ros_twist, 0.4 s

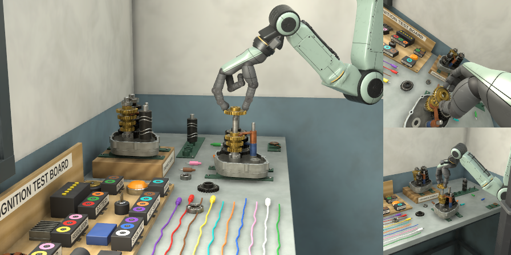R 344 331 209, 0 1 -100, 94 35 0, 37, tips 19 29 148, 30 86 150, 7 86 149, -13 51 67. Base. Camera -426 1607 457, 57 -79 -21, -81 -59 0

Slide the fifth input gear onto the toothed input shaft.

twist: {linear: {x: 0.005, y: -0.006, z: -0.005}, angular: {x: -0.04, y: 0.00, z: 0.11}}
gripper: {position: 0.022}
thumb: {thumb_x: 0.000, thumb_y: 0.000, thumb_z: 0.000}
index: {index_x: 0.000, index_y: 0.000, index_z: 0.000}
middle: {middle_x: 0.000, middle_y: 0.000, middle_z: 0.000}
ring: {ring_x: 0.000, ring_y: 0.000, ring_z: 0.000}
cmd_vel: {linear: {x: 0.000, y: 0.000}, angular: {z: 0.000}}
